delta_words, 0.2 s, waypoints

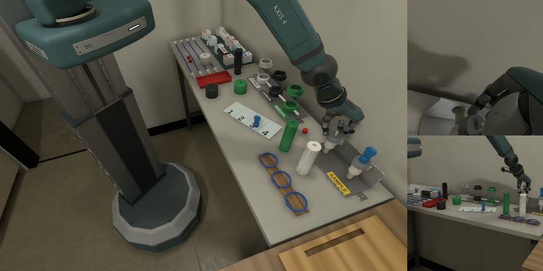R 361 476 427, -1 100 0, 98 1 -21, 16, tips 13 24 124, 17 65 125, 7 45 69. Base. Camera 576, -5 73 68, 100 7 0

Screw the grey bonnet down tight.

R left 1 near 9 tipaway 0 open 9t502494500i498509500m500500499 B500500499
